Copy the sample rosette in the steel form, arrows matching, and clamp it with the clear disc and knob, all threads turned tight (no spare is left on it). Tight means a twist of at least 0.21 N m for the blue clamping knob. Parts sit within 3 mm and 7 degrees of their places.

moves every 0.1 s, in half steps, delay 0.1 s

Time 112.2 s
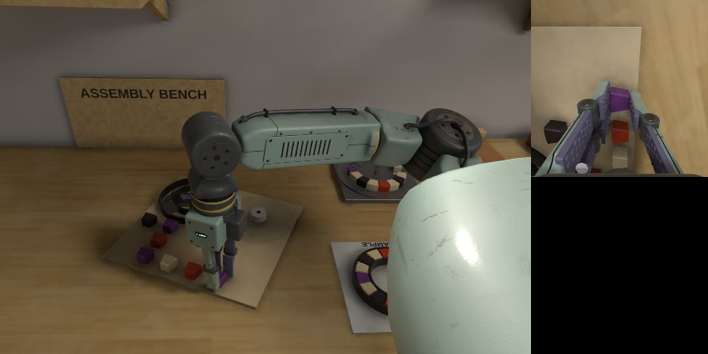C535 R484628362500600500465500406021e571578383

R500480500
R511466508500504500500
R530458523500512500500
R551460543500520500500e559484488
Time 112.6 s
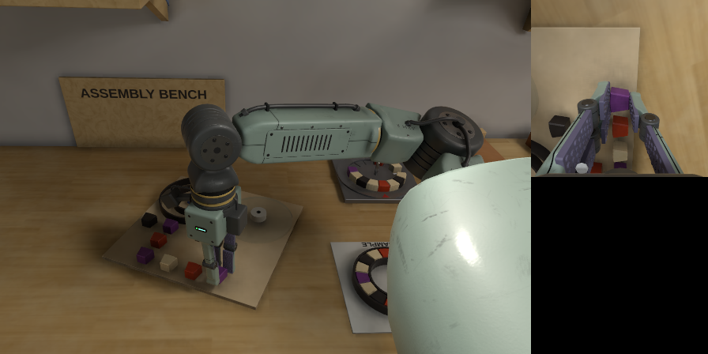C535 R485624362500600500464500407021e572577383

R570478559499524498500e578492485
R582492568499528498500e589502481
R584498572500528500500e586510479
R583500570502528499500e579508475
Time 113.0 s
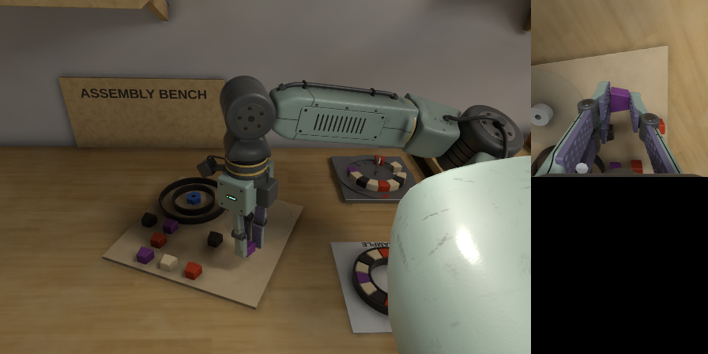C535 R498618373500600500450500414021e587575380

R585500571502528499500e576510473
R585500569499528498500e570508471
R582498568500528500500e563508470
R583498570502528499500e560488463
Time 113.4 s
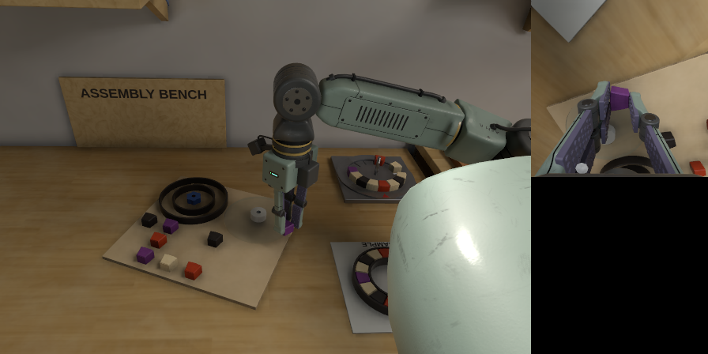C535 R515618387500600500434499425021e603578375

R583498570502528499500e555472458
R583500570502528499500e548478462
R582500568500528500500e541498470
R585500569500528500500e533506477
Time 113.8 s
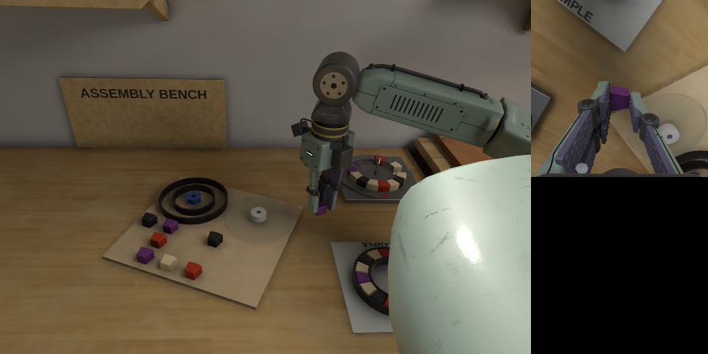C535 R532618401500600500420500440021e614575367

R585498569499528498500e528504479
R582498568501528497500e522500482
R582500568502528499500e519500484
R583500570502528499500e514502488
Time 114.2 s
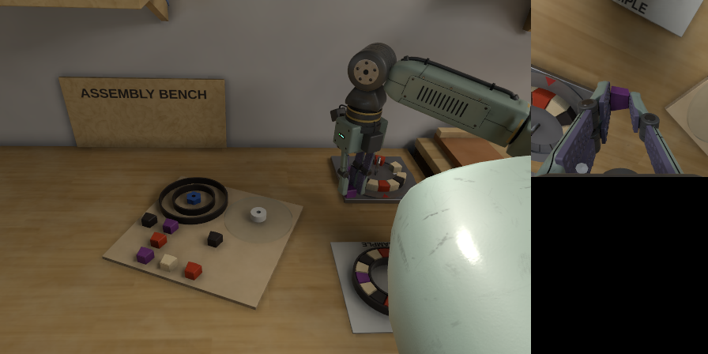C535 R550618416500600499410499457021e620576363

R583500570502528499500e508502494
R583500570502528499500e502502499
R583500570502528499500e497502504
R579500567502528499500e494500505
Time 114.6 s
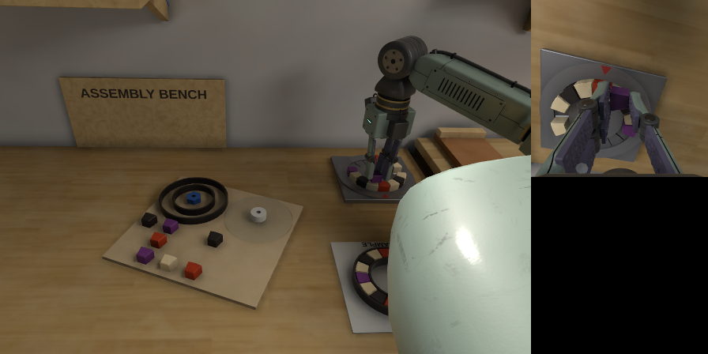C535 R567618430499600499403499476021e622576361

R576502565501526497500
R560506552501520497500
R537512533502512499500
R517514516502506499500
